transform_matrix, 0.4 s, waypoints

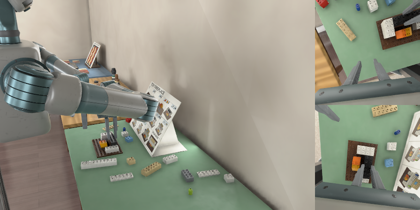R 443 202 57, 1 0 -100, 99 -17 1, 25. L 358 396 67, 0 0 -100, -30 -95 0, 47. Base. Camera 19 -995 675, 47 81 -34, 86 -50 0
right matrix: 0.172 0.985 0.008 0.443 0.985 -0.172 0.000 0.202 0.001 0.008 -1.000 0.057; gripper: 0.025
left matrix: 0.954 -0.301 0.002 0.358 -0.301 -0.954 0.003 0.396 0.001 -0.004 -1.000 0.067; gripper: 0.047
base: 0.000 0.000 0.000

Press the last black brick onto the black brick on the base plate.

right matrix: 0.173 0.985 0.003 0.442 0.985 -0.173 -0.003 0.201 -0.003 0.003 -1.000 0.055; gripper: 0.000
left matrix: 0.954 -0.301 0.001 0.359 -0.301 -0.954 0.002 0.397 0.000 -0.002 -1.000 0.067
